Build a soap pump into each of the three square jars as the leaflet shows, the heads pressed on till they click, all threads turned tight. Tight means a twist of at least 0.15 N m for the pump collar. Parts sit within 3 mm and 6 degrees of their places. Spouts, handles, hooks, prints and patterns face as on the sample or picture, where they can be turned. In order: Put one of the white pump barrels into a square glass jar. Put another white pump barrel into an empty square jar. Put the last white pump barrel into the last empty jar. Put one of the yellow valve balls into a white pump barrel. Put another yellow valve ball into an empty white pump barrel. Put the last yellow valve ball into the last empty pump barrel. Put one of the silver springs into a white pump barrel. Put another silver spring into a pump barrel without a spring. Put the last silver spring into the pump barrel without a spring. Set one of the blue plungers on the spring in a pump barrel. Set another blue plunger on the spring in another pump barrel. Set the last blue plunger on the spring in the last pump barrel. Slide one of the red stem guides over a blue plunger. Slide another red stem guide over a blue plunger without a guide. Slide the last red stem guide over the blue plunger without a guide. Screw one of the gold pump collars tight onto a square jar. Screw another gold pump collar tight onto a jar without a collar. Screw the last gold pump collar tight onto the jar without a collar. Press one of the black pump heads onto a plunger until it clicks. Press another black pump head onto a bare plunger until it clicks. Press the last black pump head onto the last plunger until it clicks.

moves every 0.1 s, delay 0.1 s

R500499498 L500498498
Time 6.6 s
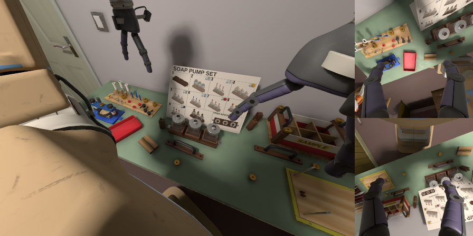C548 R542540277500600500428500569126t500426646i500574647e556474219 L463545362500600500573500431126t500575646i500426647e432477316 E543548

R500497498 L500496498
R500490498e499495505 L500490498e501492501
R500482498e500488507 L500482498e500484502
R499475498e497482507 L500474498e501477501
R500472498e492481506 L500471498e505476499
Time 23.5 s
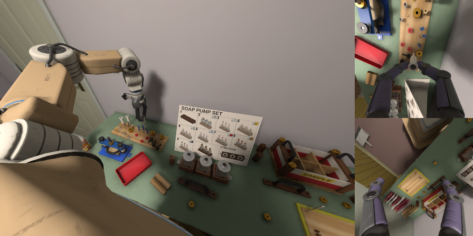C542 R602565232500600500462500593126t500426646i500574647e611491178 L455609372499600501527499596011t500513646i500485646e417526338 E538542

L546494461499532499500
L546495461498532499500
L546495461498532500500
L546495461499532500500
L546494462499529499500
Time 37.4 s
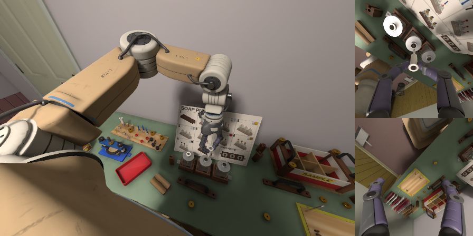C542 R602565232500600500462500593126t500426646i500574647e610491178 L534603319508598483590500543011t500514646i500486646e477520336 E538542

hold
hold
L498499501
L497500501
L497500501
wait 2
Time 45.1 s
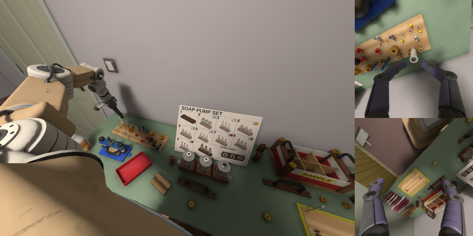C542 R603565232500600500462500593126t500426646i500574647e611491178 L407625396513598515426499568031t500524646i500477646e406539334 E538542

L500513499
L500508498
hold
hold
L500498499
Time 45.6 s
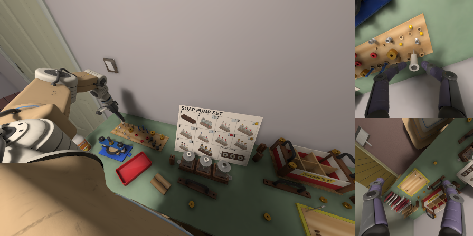C542 R603565232500600500462500593126t500426646i500574647e611491178 L407632396513598515426500568031t500524646i500477646e407542334 E538542

Lt500495500i500505500
hold
hold
Lt500495500i500505500
Li500505500
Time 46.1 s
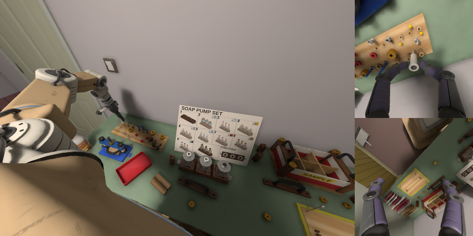C542 R603565232500600500462500593126t500426646i500574647e611491178 L407632396513598515426499568022t500519646i500481646e407542335 E538542

Lt500495500i500505500
Lt500495500i500505500
Lt500499500i500502500
Lt500497498i500507497
Lt500493496i500513494
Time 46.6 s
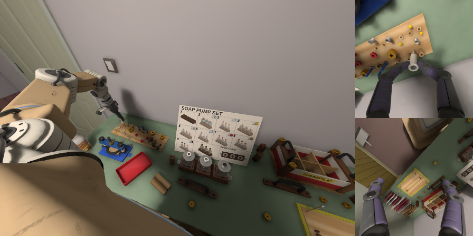C542 R603565232500600500462500593126t500426646i500574647e611491178 L407632396513598515426499568014t500515646i500484647e407542335 E538542

Lt500491496i500515494
hold
Lt500491497
hold
hold
L500491498
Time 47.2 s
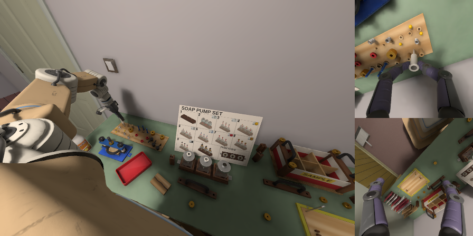C542 R603565232500600500462500593126t500426646i500574647e611491178 L407632396513598515426499568011t500514646i500486646e407542335 E538542

L501483498
L507471495500501500500
L514462491500503500500
L527465483500506500500
L539473476499509500500
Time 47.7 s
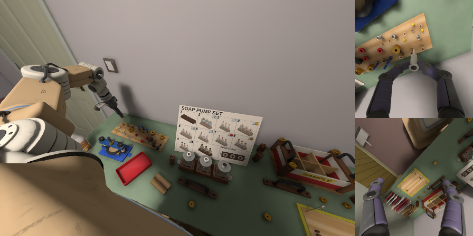C542 R603565232500600500462500593126t500426646i500574647e611491178 L410621395513598515428499569011t500514646i500486646e404538332 E538542

L547482472499512500500
L550489471500514500500
L551493470500517500500
L551493470499518499500
L550493471499519499500
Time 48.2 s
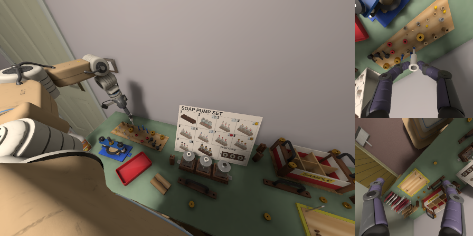C542 R603565232500600500462500593126t500426646i500574647e611491178 L433613382515598512445498583011t500514646i500486646e398537327 E538542

Re500500502 L551494470499520499500e513491510
L552494469499522500500
L551493470499522500500
L551493470499523499500
L550493470499523499500
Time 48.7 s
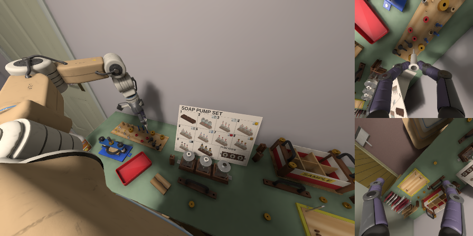C542 R603565232500600500462500593126t500426646i500574647e611491178 L459610367518598506478498597011t500514646i500486646e404533333 E538542

L550494470499524499500
L551493470499524500500e539486517
L550493471499523500500e542485515
L549493471499523500500
L550493471499524499500
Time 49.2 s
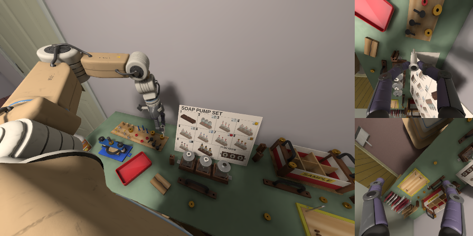C542 R602565232500600500462500593126t500426646i500574647e611491178 L485607352518598497519499598011t500514646i500486646e422526341 E538542

L550493471499523499500
L549493471500521499500
L549493471500521500500
L549493471500520500500
L548494472499519499500e554492491
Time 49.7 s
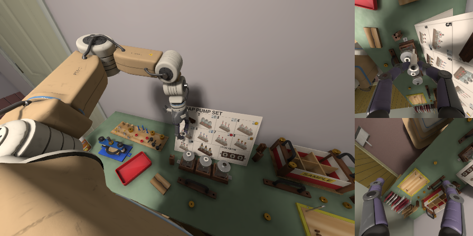C542 R602565232500600500462500593126t500426646i500574647e610491178 L511604337515598490557500582011t500514646i500486646e448522344 E538542

L548493472499517499500
L549493472500516499500
L549494472500514499500
L548494472500512499500
L544496474500509499500
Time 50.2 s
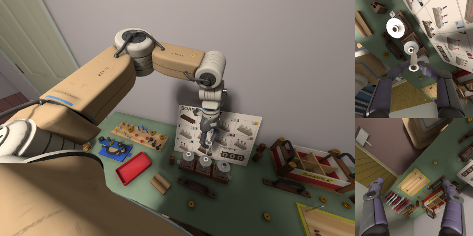C542 R602565232500600500462500593126t500426646i500574647e610491178 L539601321511598484581501559011t500514646i500486646e481519333 E538542

L539499476501506499500
L526503484501503499500
L514505491
L504504497
hold
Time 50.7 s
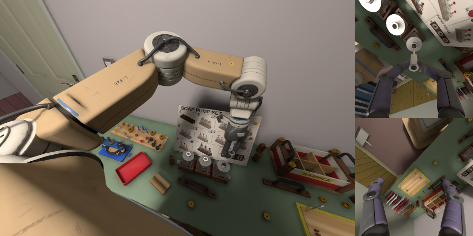C542 R602565232500600500462500593126t500426646i500574647e610491178 L554602313510598484585500552011t500514646i500486646e493520324 E538542

hold
hold
hold
hold
L497499500
L496500501
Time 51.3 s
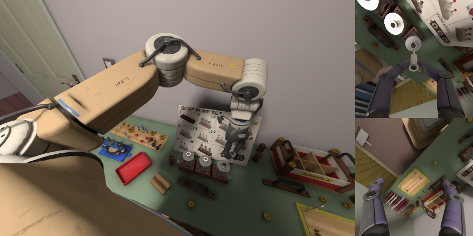C542 R602565232500600500462500593126t500426646i500574647e610491178 L554603312510598484585500553011t500514646i500486646e494520324 E538542

hold
hold
hold
L497501502499500501500
L496505504498500501500
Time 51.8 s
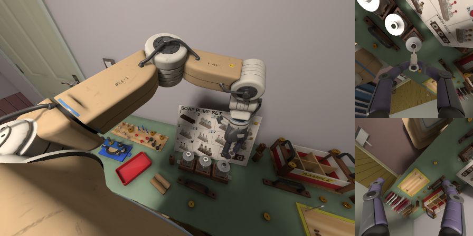C542 R602565232500600500462500593126t500426646i500574647e610491178 L554603313510598484585500553011t500514646i500486646e493521325 E538542

L497511503
L498516501
L498523499
L498527499
L498530499
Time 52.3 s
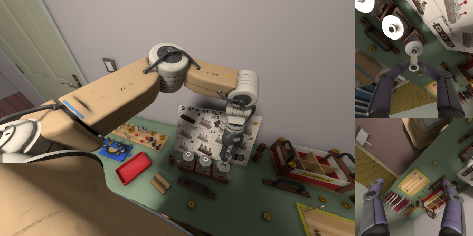C542 R602565232500600500462500593126t500426646i500574647e610491178 L553614314509598482585502552011t500514646i500486646e494528326 E538542

L499527500
L498520500
L498511500
L498505500
hold
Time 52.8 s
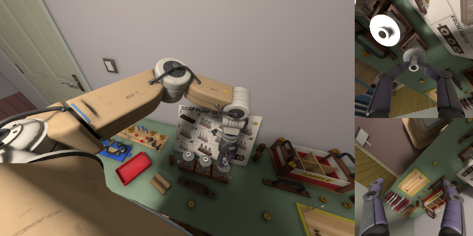C542 R602565232500600500462500593126t500426646i500574647e610491178 L553623314509598482585502552011t500514646i500486646e495533325 E538542

hold
hold
Lt500495498i500507497
Lt500501500i500501500
Lt500502500i500498500
Lt500504500i500496500
Lt500508500i500491500
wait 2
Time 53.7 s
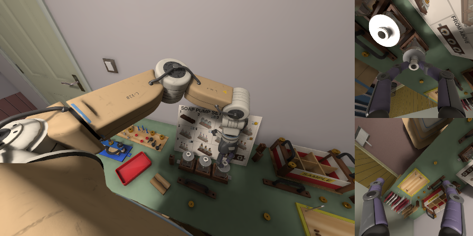C542 R602565232500600500462500593126t500426646i500574647e610491178 L553624314509598482585502553020t500519646i500482646e495534326 E538542

Li500498500
L499495500
L499489500
L499478499
L498465499
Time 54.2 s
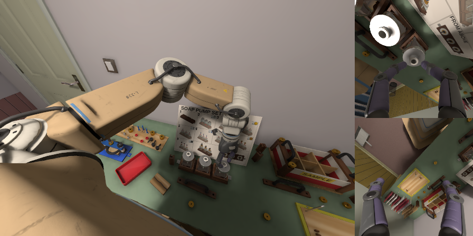C542 R602565232500600500462500593126t500426646i500574647e610491178 L553622314509598482585502553031t500524646i500477647e495533326 E538542

L494455501500499500500t500495500i500505500
L487450505500496501500
L476458511499492501500i500505500e475473512
L462473518499489501500t500499500
L453493522498487501500t500496499i500507498
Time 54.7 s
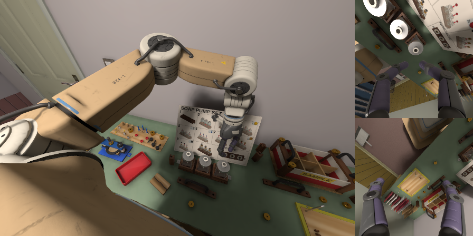C542 R602565232500600500462500593126t500426646i500574647e610491178 L549601316510598483582502558022t500519646i500481647e488519329 E538542

L449505524498485502500t500498499i500503499
L448512524498483502500t500495499i500507498
L449513524499481502500t500499500i500501500
L450513523499480502500t500496499i500506498
L451513523499480503500t500502501i500496501
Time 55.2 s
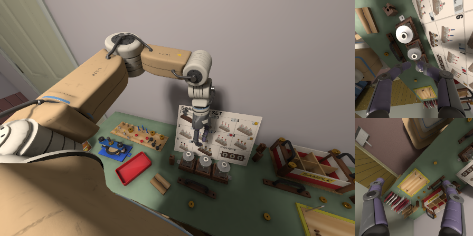C542 R602565232500600500462500593126t500426646i500574647e610491178 L522604330513598484559505580011t500515645i500487645e457523343 E538542

L450513524499478503500i500496502e453508506
L449513524499477503500i500495502
L450513523499477503500
L451513523499477504500
L450513524500476504500
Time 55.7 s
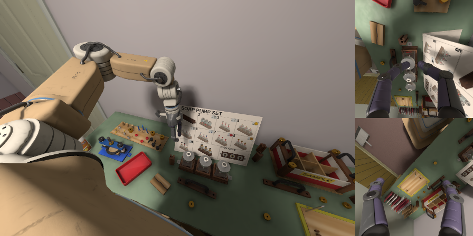C542 R602565232500600500462500593126t500426646i500574647e611491178 L496611342514598488523509597016t500517646i500484647e433529344 E538542

L452513523500476504500
L451513523500475504500
L451513524500475504500
L452512523501477504500
L452512523501477504500
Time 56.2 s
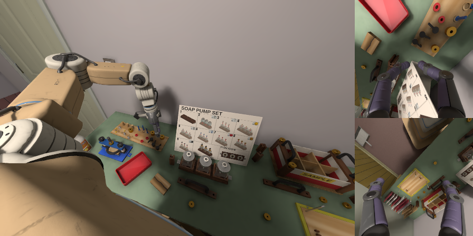C542 R602565232500600500462500593126t500426646i500574647e611491178 L473618354512599492482510598016t500517646i500484647e418533340 E538542

L451513523501477504500e479504489
L451513523501478505500
L451512524501479505500
L451513523501480505500
L453512523501482504500
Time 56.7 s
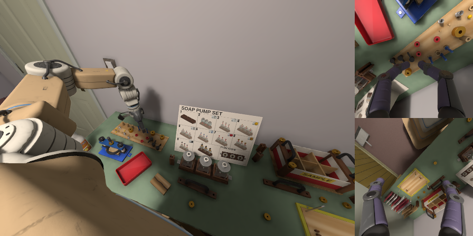C542 R603565232500600500462500593126t500426646i500574647e611491178 L448625367507600497445507583016t500517646i500484647e407537335 E538542

L451512523501483504500
L452512523502485504500
L453513523502487503500
L457515521501489503500
L461519519501492502500
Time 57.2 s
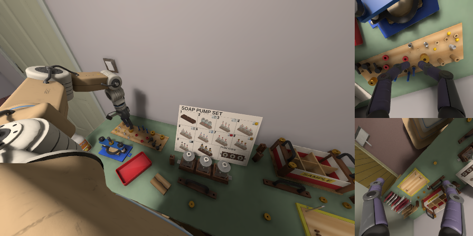C542 R603565232500600500462500593126t500426646i500574647e611491178 L423633379502600499423502564016t500517646i500484647e406540334 E538542

L473519514501496502500
L485516507
L495510503
L499504500501500500500
hold
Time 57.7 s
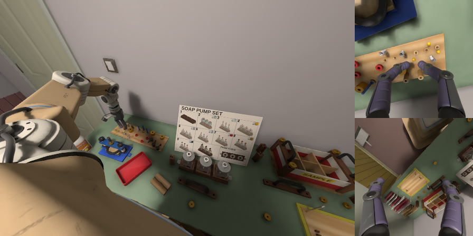C542 R603565232500600500462500593126t500426646i500574647e611491178 L410642386500600499418500557016t500517646i500484647e413546338 E538542

hold
hold
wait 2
L502497497
hold
hold
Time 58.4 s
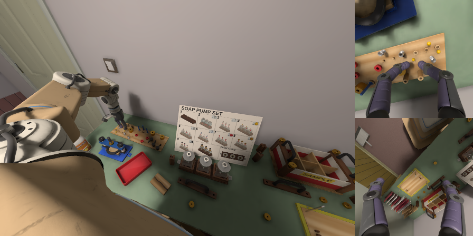C542 R603565232500600500462500593126t500426646i500574647e611491178 L410642386500600500418500557016t500517646i500484647e413546337 E538542

L501498499
hold
hold
L500500498
L500503498
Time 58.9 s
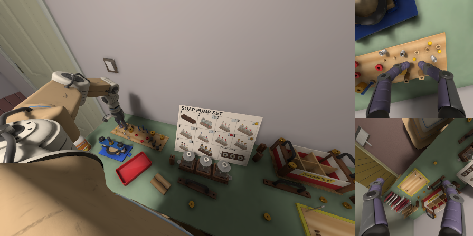C542 R603565232500600500462500593126t500426646i500574647e611491178 L411642386500600500418500557016t500517646i500484647e413546337 E538542

L500508499
L500511499501500500500
L501510499
L500507499
L500503499
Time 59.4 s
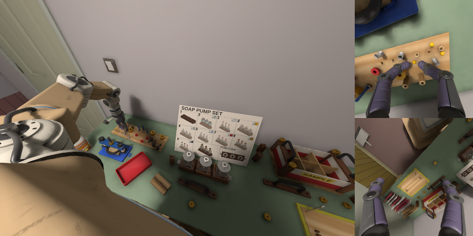C542 R603565232500600500462500593126t500426646i500574647e611491178 L411647386500600500418500557016t500517646i500484647e414549338 E538542

hold
L500499498
Lt500496500i500504500
hold
Lt500495500i500504500
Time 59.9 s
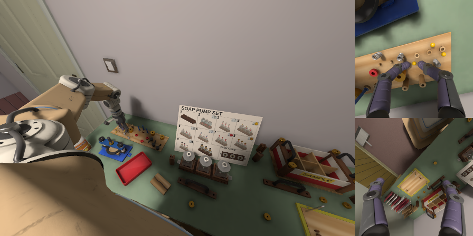C542 R603565232500600500462500593126t500426646i500574647e611491178 L411648386500600500418500557014t500515646i500485646e414549338 E538542

Lt500499500i500502500
Lt500497499i500505499
Lt500497499
hold
Li500503499
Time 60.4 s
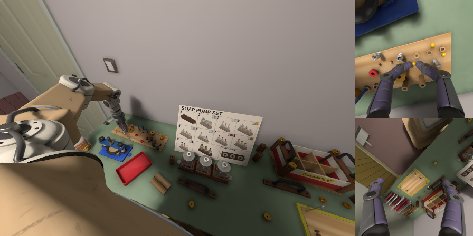C542 R603565232500600500462500593126t500426646i500574647e611491178 L411648386500600500418500557005t500512645i500490646e414549338 E538542

hold
hold
L500492499
L501484498
L507471496500501500500t500497499i500503499
L514461491500503500500e484475494
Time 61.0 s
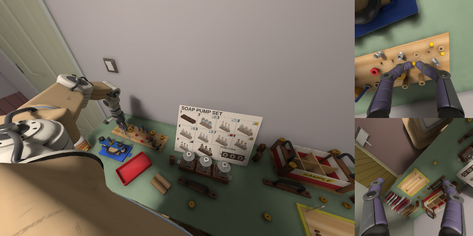C542 R603565232500600500462500593126t500426646i500574647e611491178 L411646386500600500418500557005t500512645i500490646e413548337 E538542

L527461484500507500500
L538469478500512500500
L547477474500516500500i500504499
L550485473499518500500
L551489472499520500500
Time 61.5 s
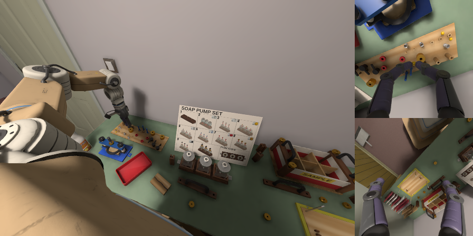C542 R603565232500600500462500593126t500426646i500574647e611491178 L428629376500600501430499572005t500511645i500490646e405538333 E538542

L551489472499522500500
L552488471499523499500
L552488471499525499500e522490512
L551489471499526500500
L551489471499527500500
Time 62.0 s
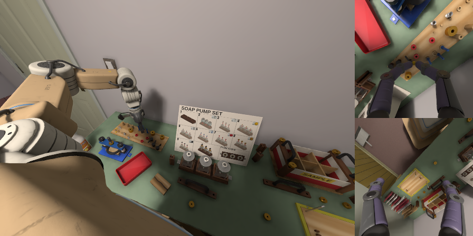C542 R603565232500600500462500593126t500426646i500574647e611491178 L452625364500600501461499592005t500511645i500490646e411536337 E538542

L551489471499527500500e538487514
L550489472499527499500e542483512
L550488472499528500500
L549488472499528500500
L549489472499526499500
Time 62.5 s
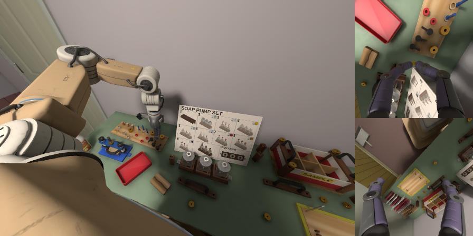C542 R602565232500600500462500593126t500426646i500574647e611491178 L481619348499600501514499599005t500511645i500490646e435527344 E538542

L550489472499526499500
L550489472500525499500e555482495
L550488472500524500500e555480491
L550488473500522500500e553487488
L549489473499521500500e551493485
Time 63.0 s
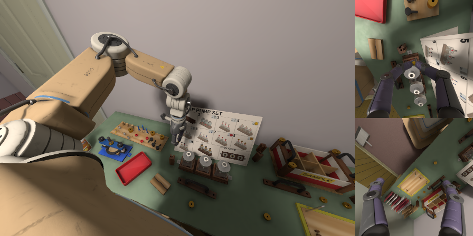C542 R602565232500600500462500593126t500426646i500574647e610491178 L506613334499600501556500583005t500511645i500490646e462520341 E538542

L550490472499519499500e550494481
L548493474500515499500
L542504477500512499500
L533515481500509499500
L519520488
